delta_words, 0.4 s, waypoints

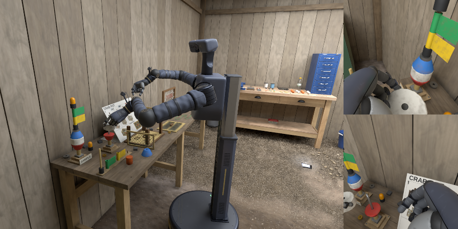R -252 295 1481, -11 77 -63, -99 0 17, 22, tips 15 21 125, 15 73 126, 6 44 74, -10 40 66, -22 39 60. L -388 439 1228, -58 75 30, 46 0 89, 48, tips 15 -4 125, 15 -88 125, 6 -45 63, -10 -41 57, -22 -42 52. Base. Camera 1428, 1 29 96, 100 -2 0

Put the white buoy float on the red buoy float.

R right 0 close 1t500500500i501501500m500500500r500501499l500500500 L right 18 up 49 away 41 cw 4 close 15t501481500i501520499m500500500r499499499l501501501 B500500499
